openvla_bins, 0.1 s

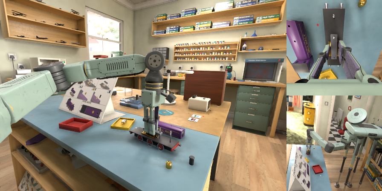R 35 122 544, -2 98 20, -63 14 -76, 24. Base. Camera 294, 2 -98 -20

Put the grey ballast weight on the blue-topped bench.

128 128 128 128 128 128 0 128 128 128
